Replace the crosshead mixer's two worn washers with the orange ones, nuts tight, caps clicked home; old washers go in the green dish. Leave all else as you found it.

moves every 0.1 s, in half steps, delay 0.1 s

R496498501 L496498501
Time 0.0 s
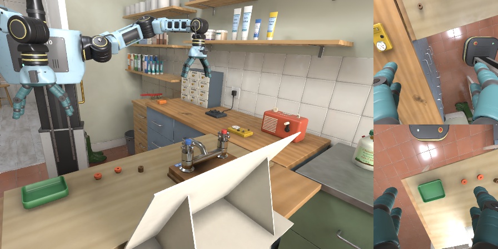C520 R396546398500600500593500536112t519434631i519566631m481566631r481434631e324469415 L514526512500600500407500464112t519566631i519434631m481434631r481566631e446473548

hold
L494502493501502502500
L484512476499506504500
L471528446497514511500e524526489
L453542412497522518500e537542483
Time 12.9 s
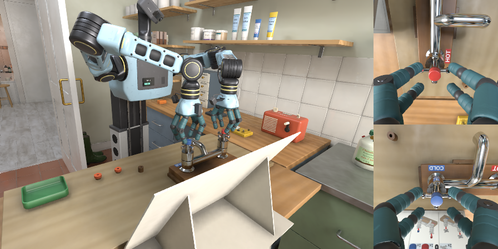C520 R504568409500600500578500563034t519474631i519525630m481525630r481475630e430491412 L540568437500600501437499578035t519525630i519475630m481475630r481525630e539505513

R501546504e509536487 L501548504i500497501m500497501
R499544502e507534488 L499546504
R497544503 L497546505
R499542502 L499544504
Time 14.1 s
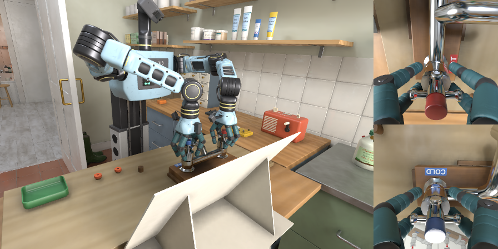C520 R504582409500600500577500563039t519472631i519527631m481527631r481473631e433499410 L540582437500600500437500578039t519527632i519473631m481473631r481527631e540512512

R501500502t500510500i500490500m500490500r500510500 L499498502t500494500i500510500m500510500r500489500
Rt500503499i500496499m500496499r500504499 L499496502i500511500m500511500
Rt500509497i500486496m500486496r500514496 L499496502500498500500t500494500i500507500m500507500r500494500
R499498502500498500500t500504500i500496500m500496500r500504500 Lt500494500i500502500m500505500
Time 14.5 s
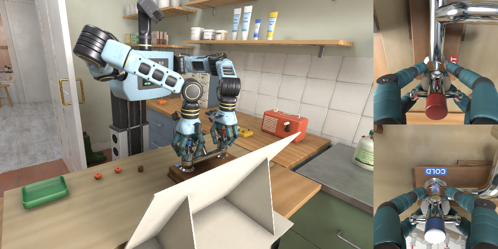C520 R505582409500600500577500563028t519478630i519522630m481522630r481478631e433499410 L540582436500600500437500577027t519522632i519479631m481480631r481520632e539512512

Rt500500501i500501501m500502501r500498501 L499498502500496500500t500495498i500507498m500506498r500492497
R499498502500496500500t500504499i500493498m500493498r500508498 Lt500489495i500518493m500517493r500480492
R499500502500496500500t500510496i500483493m500483493r500518493 L499498502498496501500t500488495i500519492m500518492r500479491
R499500502500488500500t500511496i500481493m500481493r500520493 L499496502498488501500t500490496i500517493m500517493r500481492
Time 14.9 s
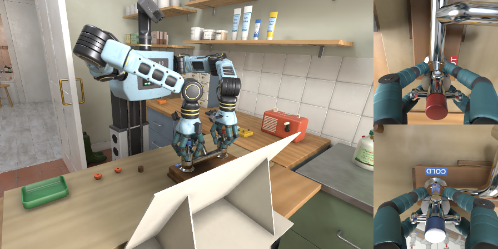C520 R505582409500600500576500564023t519480630i519519630m481519630r481480630e433499409 L540582436500600501435499576022t519519630i519482631m481482631r481519631e539512512

R499498502500452500500t500509497r500518493 L499496502500452500500t500488496i500519492m500519492r500478491
R499498502500408500500i500484494m500484494 L499496502500408500500t500487495i500521491m500521491r500476490
R499498502500376500500 L499496502500376500500i500522491
R499498502500362500500t499511496i500481492m500482492r500520491 L499496502499362498500t499485494i500524489m500524489r500474488
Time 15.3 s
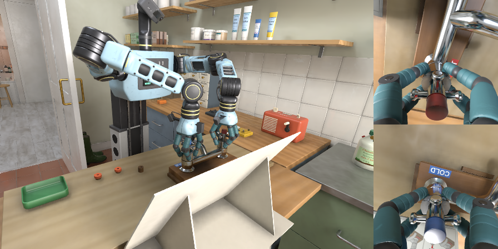C520 R505582409500600500552500585021t519481629i519518630m481518630r481481630e432500409 L540582436500600500415499552020t519519630i519482630m481483630r481518631e539512512

R499498502500360500500t499512496i500478491m500479491r500523490 L499496502499360498500t499484494i500527487m500526487r500471486e492490494
R499498502499360498500t499514495i500476489m500476489r500526488e499514496 L499496502499360498500
R499498502499360498500 L499496502500360500500
R501498502500360500500 L501496502500360500500r500472487
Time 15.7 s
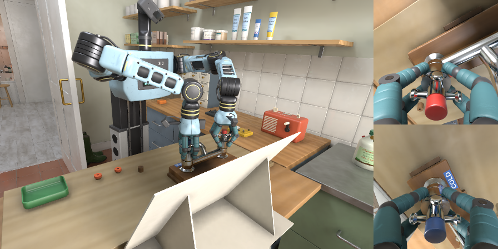C520 R504582409500600500474500596020t519482629i519517630m481517630r481481630e431503408 L540582437500600500404500473020t519518630i519482630m481483630r481518631e539510512

R501498502500360500500 L501496502500360500500
R501498502500360500500e501510498 L501496502499360498500e488486495
R501498502499358498500 L501496502499360498500
R501498502499358498500 L501496502499358498500t499485494i500525488m500525488r500473487
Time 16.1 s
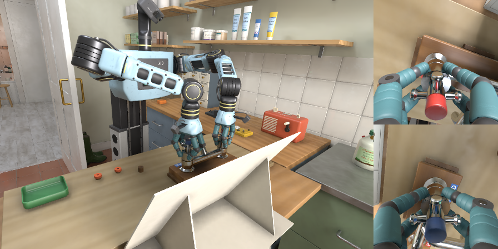C520 R504582409500600501411499546020t519482629i519517630m481517630r481482630e431505407 L540582437500600500454500411019t519518630i519482630m481483630r481518631e538509511

R501498502499358498500 L501496502500358500500
R501498504500360500500 L501496502500358500500
R501498504500360500500e502506499 L501496502500360500500
R501498504500360500500 L501496502499360498500
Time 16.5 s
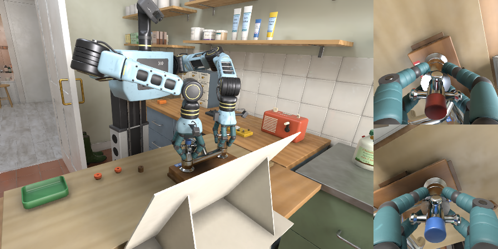C520 R504582409500600500406500466020t519482629i519517630m481517630r481482630e430507407 L540582437500600500534500406020t519518630i519482630m481483630r481518631e537506511

R501498504499360498500 L501496504499360498500
R501498504500360500500 L501496504500360500500
R501498504500360500500 L501496504500360500500
R501498504500360500500e502506499 L501496504500360500500e499506496
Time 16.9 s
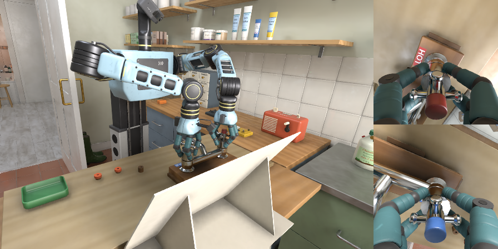C520 R504582409500600500461500408019t519482629i519517630m481517630r481482630e430508407 L540582436500600500592500461020t519518630i519482630m481483630r481518631e535504510

R501498504500360500500 L501496504500360500500
R499498504500358500500 L501496504500358500500
R499498504500358500500 L501496504500358500500t499486495i501525488m501525488e499506496
R499498504500366500500 L501496504500366500500
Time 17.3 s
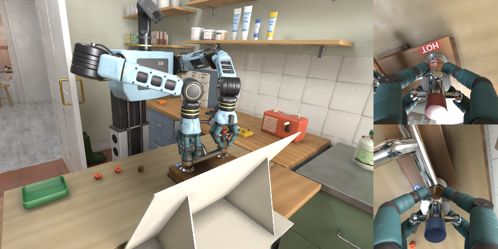C520 R505582409500600500541500409019t519482629i519517630m481517630r481482630e430509406 L540582436500600500591500541020t519518630i519482630m481483630r481518631e535503510

R499498504500406500500 L499496504500406500500
R499498504500450500500 L499496504500450500500
hold
Rt500508497i500484493m500484494r500517493 Lt499489496i501521490m501521490r501478490
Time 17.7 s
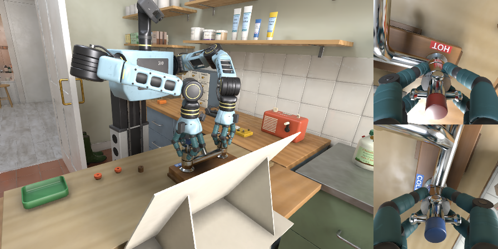C520 R505582409500600500581500441019t519482629i519517630m481517630r481482630e429510406 L540582436500600500559500581020t519518630i519482630m481483630r481518631e535503510

Lm501521490r501478490
Rt500510497i500481492m500482493r500520492 Lt499488496i501523490m501522490r501476490
Rt499508498i500484494m500484494r500517494 Li501523490m501523490r501475489
hold
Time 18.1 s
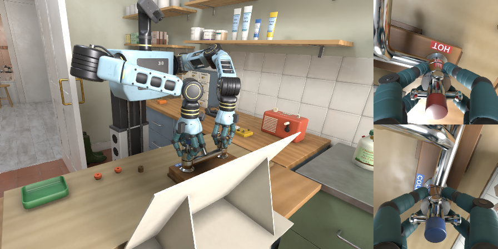C520 R505582409500600500581500441020t519482629i519518630m481518630r481481630e429510406 L540582436500600500559500581020t519518630i519482630m481483630r481518631e535503510

L500494506
Rt499510496i501481492m501481492r501520491
Rt500512496i501478491m501479491r501523490 Li501523490m501523490r501476489
Rt500508497i501484494m501484494r501517493 Lt499486495i501525488m501525488r501474488
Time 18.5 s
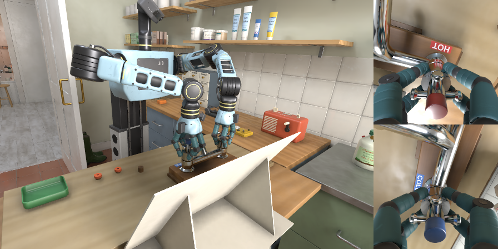C520 R505582409500600500581500441020t519481630i519518630m481518630r481481630e429510406 L540582436500600500559500581020t519518630i519482630m481483630r481518631e535503510

Li501525488m501525488r501474488
Rm501484494r501517493 Li501525488m501525488r501474488
Rm501484494r501517493 Lt499487495i501524488m501524488r501475488
Rt499506498i500488495m500488495r500513495 Lt499490497i501519492m501518492r501481492
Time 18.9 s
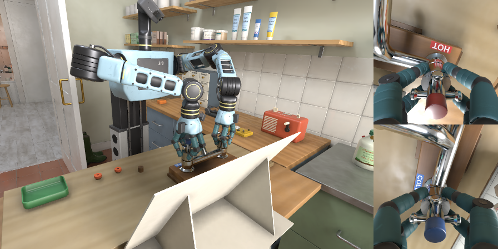C520 R505582409500600500581500441020t519481629i519518630m481518630r481481630e429510406 L540582436500600500559500581020t519518630i519482630m481483630r481518631e535503510

R499498504500502500500t500502500i500496499m500496499r500505499 Lt500497499i500506498m500506498r500493498
R499498504500510500500t500499500i500501500m500501500r500499500 L500494506500510500500t500501500i500499500m500499500r500501500
R499498504500550500500t500497500i500503500m500503500r500497500 L499494504500550500500t500503500i500497500m500497500r500503500
R499498504500594500500e509492503 L497496505500596500500t500504500i500497500m500496500r500504500
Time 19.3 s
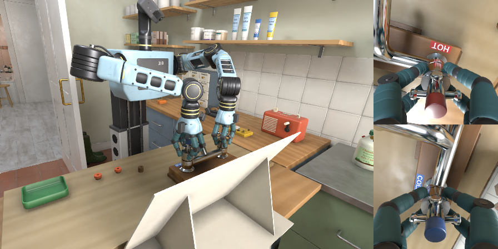C520 R505582409500600500579500439023t519480630i519519630m481519630r481480630e429510406 L540582437500600500561500579024t519519630i519479631m481480631r481519631e535503510

R499498504500630500500 L497498505498630501500
R501498502500642500500 L499500504500642500500t500502500r500502500
R499498502500646500500 L499500504500644500500
R499498502500646500500 L499498502500646500500
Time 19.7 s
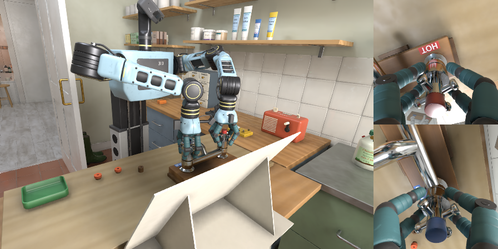C520 R505582409500600500519500402027t519478630i519521630m481522630r481478630e430509406 L540581437500600500598500519029t519523630i519477631m481477631r481523631e536505511

R499498502500646500500m500498500e509490503 L499500504500646500500i500499500r500501500
R499498504500646500500 L499498504500646500500m500499500
R501498504498646501500m500499500 L501498504500646500500t499501500i500498500r500502500
R499498504500646500500 L499498504500646500500
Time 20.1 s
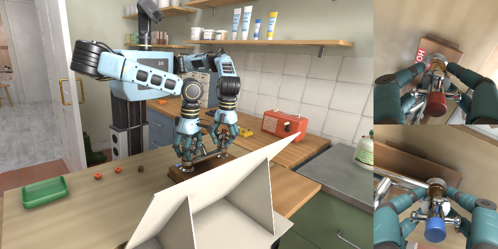C520 R504582409500600500438500421027t519478630i519521630m481522630r481478630e430508407 L540581437500600500579500438031t519523630i519477631m481477631r481524631e538508512

R501498502500646500500 L499500502500646500500m500499500
R499498502500646500500e507490504 L499500502498646501500t500501501
R499498502500646500500 L499500502498644501500m500499500
R499498504500644500500 L501498504498644501500
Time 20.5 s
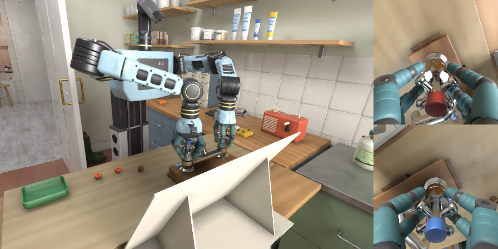C520 R504582409500600500400500495028t519478630i519522630m481522630r481478630e430507407 L540581437500600500505500400033t518525631i519475631m481476631r481525631e539510512

R499498504500644500500 L501498504500644500500
R499498504501646502500e512488505 L501498504500646500500e498506499
R499500502501646502500 L499498502500646500500
R499498502501646502500 L499500502498646501500
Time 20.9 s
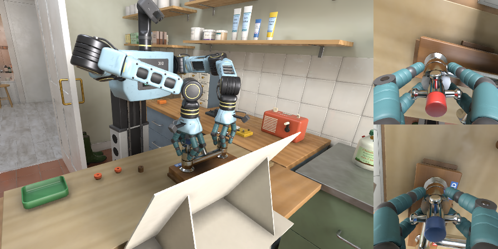C520 R504582409500600500430500572028t519478630i519522630m481521630r481478630e430505407 L540581437500600500428500430034t519525631i519475631m481475631r481525631e540512512

R501498502500646500500 L499500502498646501500
R501498502500646500500t500501500e511484507 L499500504500646500500
R501498504500646500500 L499498504500646500500
R499498502500638500500 L499498504500638500500
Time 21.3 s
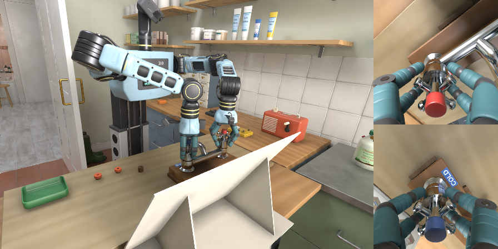C520 R505582409500600500509500600027t519478630i519522630m481521630r481478630e431502408 L540582437500600500400500509034t519525631i519475631m481475631r481525631e540513512

R499498502500598500500 L499498502500598500500
R499498502500552500500 L499500502500552500500
hold
hold
